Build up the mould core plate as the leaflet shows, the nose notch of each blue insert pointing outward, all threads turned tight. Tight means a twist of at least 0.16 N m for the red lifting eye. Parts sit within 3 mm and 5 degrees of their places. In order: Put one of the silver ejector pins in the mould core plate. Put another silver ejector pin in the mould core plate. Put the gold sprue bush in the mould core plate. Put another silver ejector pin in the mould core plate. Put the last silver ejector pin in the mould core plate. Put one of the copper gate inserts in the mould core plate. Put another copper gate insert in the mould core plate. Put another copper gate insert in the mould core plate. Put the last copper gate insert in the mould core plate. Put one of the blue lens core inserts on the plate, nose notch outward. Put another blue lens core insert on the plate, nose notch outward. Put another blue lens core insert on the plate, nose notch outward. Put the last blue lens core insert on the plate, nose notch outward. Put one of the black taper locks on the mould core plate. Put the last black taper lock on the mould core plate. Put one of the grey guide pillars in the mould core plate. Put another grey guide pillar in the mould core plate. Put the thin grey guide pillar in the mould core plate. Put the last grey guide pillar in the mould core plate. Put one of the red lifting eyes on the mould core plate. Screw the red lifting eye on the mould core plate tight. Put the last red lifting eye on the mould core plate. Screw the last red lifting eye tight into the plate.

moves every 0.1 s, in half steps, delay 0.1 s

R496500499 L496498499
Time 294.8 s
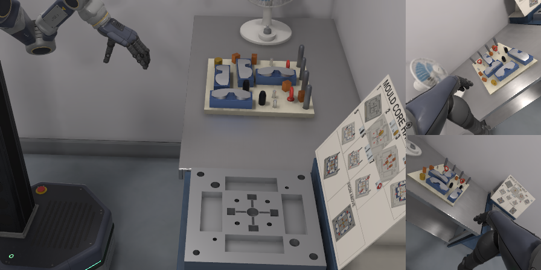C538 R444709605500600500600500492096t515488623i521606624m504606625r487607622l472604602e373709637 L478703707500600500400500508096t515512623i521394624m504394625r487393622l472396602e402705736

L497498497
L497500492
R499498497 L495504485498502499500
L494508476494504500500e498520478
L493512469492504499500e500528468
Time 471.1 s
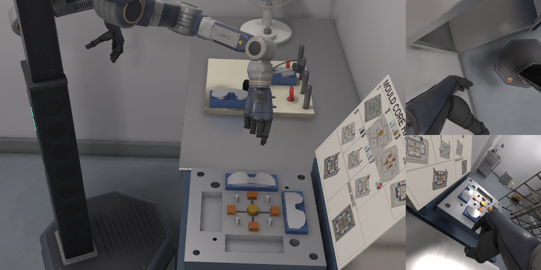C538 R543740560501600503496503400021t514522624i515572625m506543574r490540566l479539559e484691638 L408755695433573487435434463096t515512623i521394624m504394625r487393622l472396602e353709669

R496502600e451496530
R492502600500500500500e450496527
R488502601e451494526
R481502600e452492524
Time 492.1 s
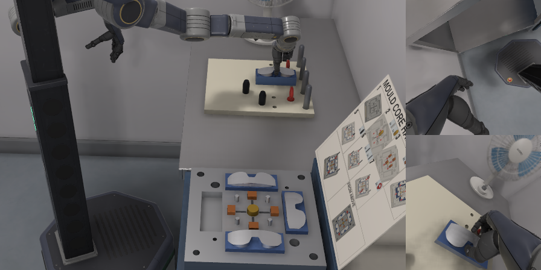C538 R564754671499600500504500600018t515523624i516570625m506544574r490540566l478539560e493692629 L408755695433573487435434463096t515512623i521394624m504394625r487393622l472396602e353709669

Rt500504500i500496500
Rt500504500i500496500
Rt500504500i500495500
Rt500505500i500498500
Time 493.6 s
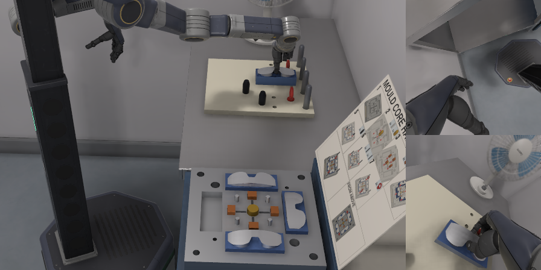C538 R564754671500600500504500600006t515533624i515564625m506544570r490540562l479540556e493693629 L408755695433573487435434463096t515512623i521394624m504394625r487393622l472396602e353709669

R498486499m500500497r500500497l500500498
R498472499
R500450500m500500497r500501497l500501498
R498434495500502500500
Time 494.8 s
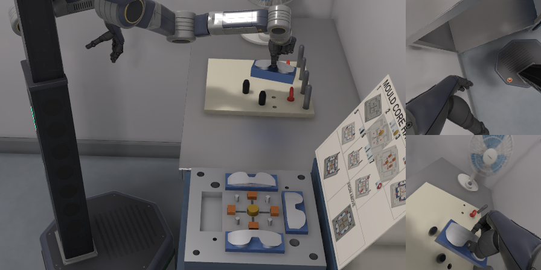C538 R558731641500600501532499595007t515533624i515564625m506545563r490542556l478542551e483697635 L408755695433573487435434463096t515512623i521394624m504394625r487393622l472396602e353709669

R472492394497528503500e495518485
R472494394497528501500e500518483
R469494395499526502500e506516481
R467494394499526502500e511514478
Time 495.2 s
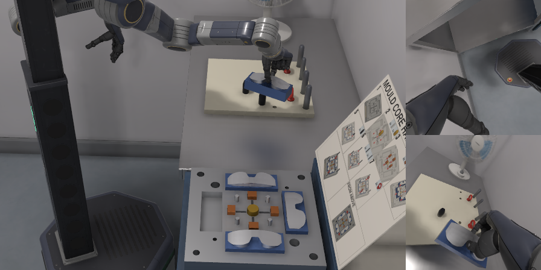C538 R552731618499600501552500585007t515533624i515564625m506545563r490542556l478542551e481702632 L408755695433573487435434463096t515512623i521394624m504394625r487393622l472396602e353709669

R469494395497528501500e513510477
R468494397497528501500e519508475
R466492398499526502500e523508470
R464492397499526502500e527506466
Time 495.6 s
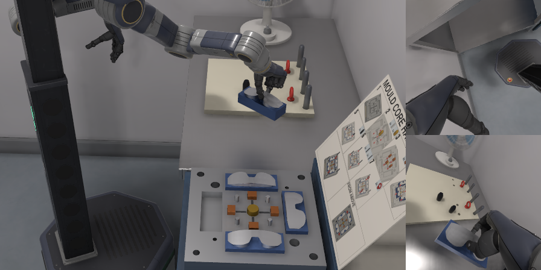C538 R545731594499600501569500573007t515533624i515564625m506545563r490542556l478542551e484705626 L408755695433573487435434463096t515512623i521394624m504394625r487393622l472396602e353709669

R464492397499526502500e530504463
R463492399499528502500e532504459
R463492399497528501500e533502455
R460492400497526503500e533500451
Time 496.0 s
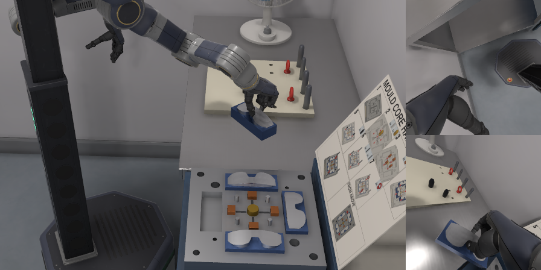C538 R538730571498600501583501556007t515533624i515564625m506545563r490542556l478542551e490706618 L408755695433573487435434463096t515512623i521394624m504394625r487393622l472396602e353709669

R460492400499526504500e535498445
R460494400499526502500e533496440
R460494402497526501500e530496437
R457494403497526501500e527496433
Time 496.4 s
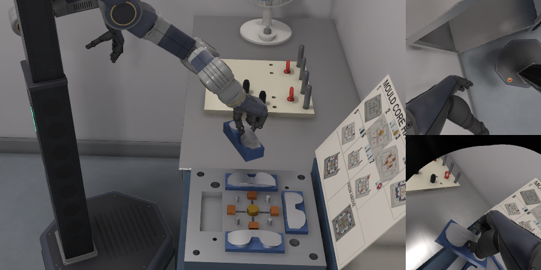C538 R530730549497600501592502538007t515533624i515564625m506545563r490542556l478542551e497706605 L409755695433573487435434463096t515512623i521394624m504394625r487393622l472396602e353709669

R455494402497526501500e522494429
R457496403497526501500e518492428
R456502405497526501500e513492430
R456510407497524501500e506492431
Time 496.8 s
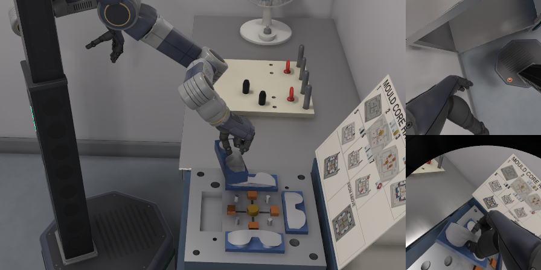C538 R521731526496600501598503519007t515533624i515564625m506545563r490542556l478542551e502705589 L408755695433573487435434463096t515512623i521394624m504394625r487393622l472396602e353709669

R459514415497522501500e501494438
R463518427498520499500e497496447
R469522442498516499500e495500459
R477522456497514501500e492502471
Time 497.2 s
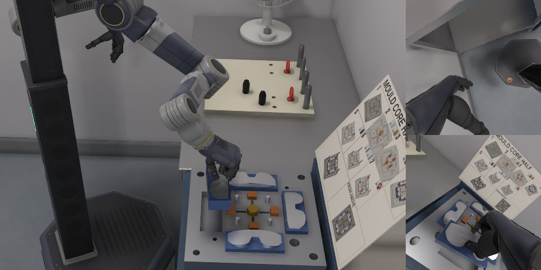C538 R512736508497600501600503503007t515533624i515564625m506545563r490542556l478542551e503703575 L409755695433573487435434462096t515512623i521394624m504394625r487393622l472396602e353709669

R483520472499510502500e494504483
R490516483e496502490
R494508493498502499500e497502497
Re499500502
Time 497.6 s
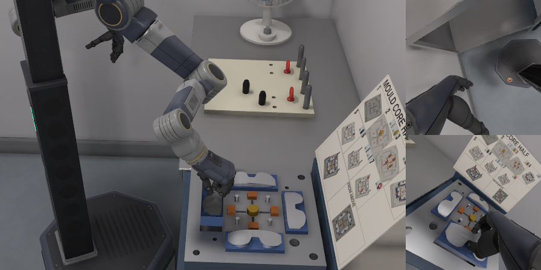C538 R510742502496600501600504497007t515533624i515564625m506545563r490542556l478542551e501704570 L409755695433573487435434462096t515512623i521394624m504394625r487393622l472396602e353709669

R497492503
hold
hold
hold
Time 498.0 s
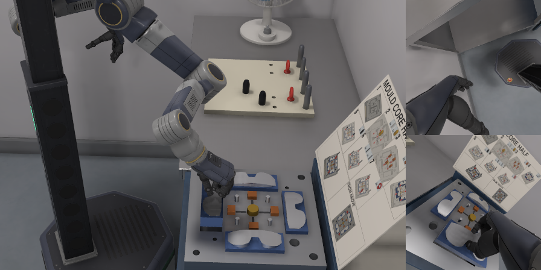C538 R510742502496600500600504496007t515533624i515564625m506545563r490542556l478542551e501704570 L409755695433573487435434463096t515512623i521394624m504394625r487393622l472396602e353709669

R497492503
R496492505
hold
hold
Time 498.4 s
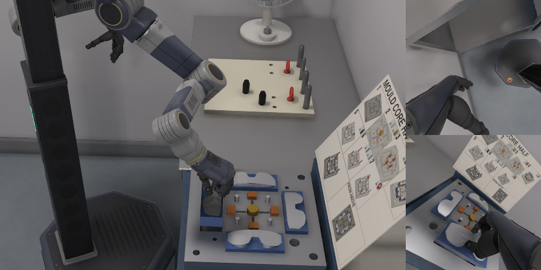C538 R509742502496600500600504496007t515533624i515564625m506545563r490542556l478542551e501704571 L409755695433573487435434462096t515512623i521394624m504394625r487393622l472396602e353709669

hold
hold
hold
hold
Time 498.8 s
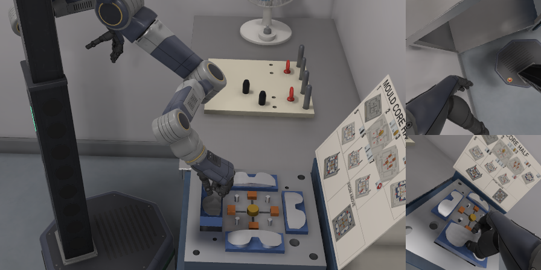C538 R509742502496600500600504496007t515533624i515564625m506545563r490542556l478542551e501705571 L409755695433573487435434462096t515512623i521394624m504394625r487393622l472396602e353709669

R499494504500500504500
R499498504501500509500
R500502504499500513500
R500504506499498513500
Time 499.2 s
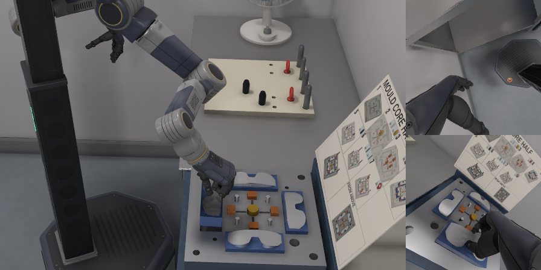C538 R509743502492600501600508496007t515533624i515564625m506545563r490542556l478542551e501705571 L408755695433573487435434463096t515512623i521394624m504394625r487393622l472396602e353709669

R500502506500498511500
R499502504
R499502502
R497502501
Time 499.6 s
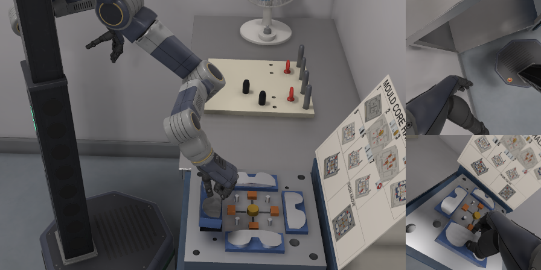C538 R510745503486599501599514497007t515533624i515564625m506545563r490542556l478542551e500706572 L409755695433573487435434463096t515512623i521394624m504394625r487393622l472396602e353709669

R500500500
R504498500
R505496498
R502494494501500498500
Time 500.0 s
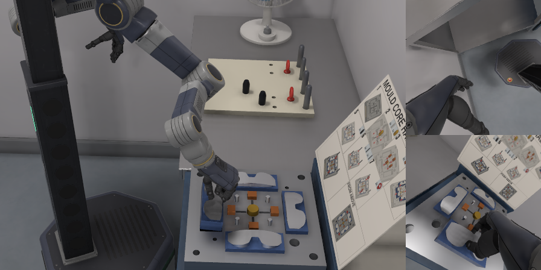C538 R511746503486599501599514497007t515533624i515564625m506545563r490542556l478542551e500706573 L408755695433573487435434463096t515512623i521394624m504394625r487393622l472396602e353709669

R497494492499500497500
R495494491500500496500
R494494493500500494500
R494496498499500493500
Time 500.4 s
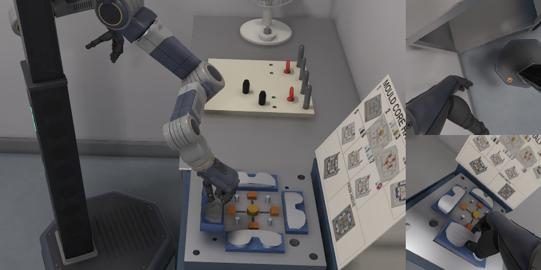C538 R510746501488599501599512497007t516533624i515564625m506545563r490542556l478542551e500706571 L408755695433573487435434463096t515512623i521394624m504394625r487393622l472396602e353709669

R492498503497500492500
R491500505499500493500
R493502506499500493500
R493502506
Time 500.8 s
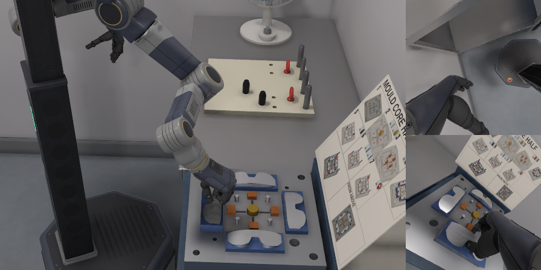C538 R510748501494600500600506497007t516533624i515564625m506545563r490542556l478542551e499707571 L409755695433573487435434462096t515512623i521394624m504394625r487393622l472396602e353709669

R494502504499500497500e503500503
R496504505e501500503
R497504503e499500502
R497504501e497502501
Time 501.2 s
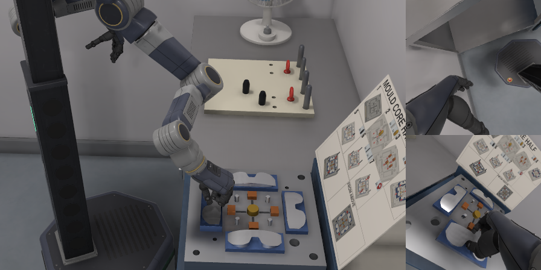C538 R509750502496600499600504497007t516533624i515564625m506545563r490542556l478542551e499707572 L409755695433573487435434463096t515512623i521394624m504394625r487393622l472396602e353709669

R497502501e500502500
R497498503
hold
hold
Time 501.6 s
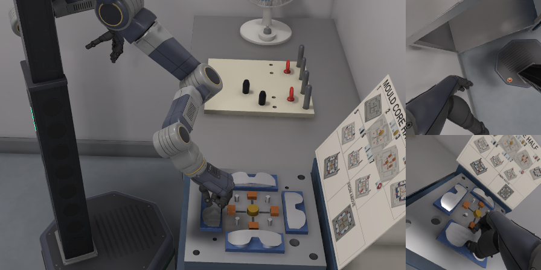C538 R509751502496600499600504497007t516533624i515564625m506545563r490542556l478542551e499708572 L408755695433573487435434463096t515512623i521394624m504394625r487393622l472396602e353709669

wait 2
R497500501501500498500t503523491i504477491
Rt500502500i500498500
Rt500499500i500502500
Rt500498500i500503500
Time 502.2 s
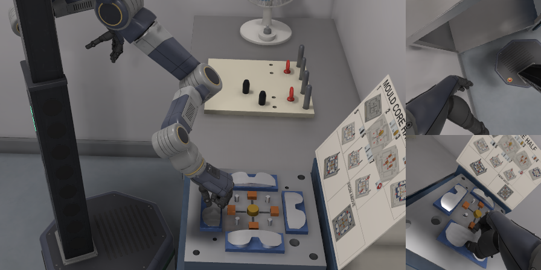C538 R509751502497600500600503497009t515531625i515565626m506545563r490542556l478542551e498708572 L408755695433573487435434463096t515512623i521394624m504394625r487393622l472396602e353709669

R497498501t500497499i500503499
R497494501t500491499i500506500m500500502r500499502l500499501
R499484502t500490500i500508500m500499506r500497503l501498503
R500476504t500493500i500504500r500499506l501498506
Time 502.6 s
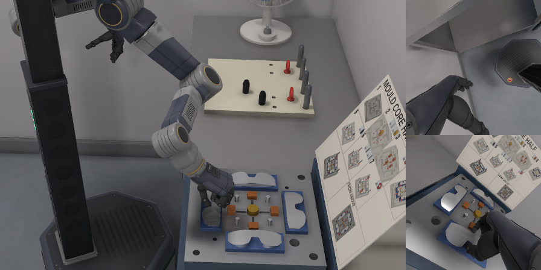C538 R509751502497600500600503497017t515525624i515570625m506545564r490541557l478542552e499708572 L408755695433573487435434463096t515512623i521394624m504394625r487393622l472396602e353709669

R508472512500502500500t500498500m500500506r500499504l500499504
R521472523500504500500m500500506r500499503l500500502
R537476541500506500500r500500502l500500502e514490546
R550480552500506500500r500500502e514490562
